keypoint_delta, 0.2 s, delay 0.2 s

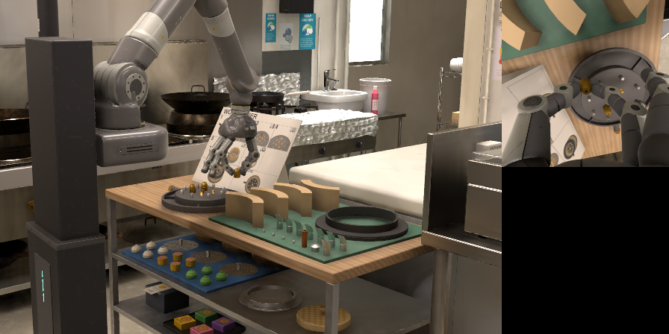R -39 506 2324, -5 100 -2, -92 -5 -38, 15, tips 0 -19 175, 30 94 176, 0 19 177, -30 98 175. Camera 632, 0 21 98, 100 -1 0

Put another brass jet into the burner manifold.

R401532508484500497520501495t500515494i500500500m500479491r500500500
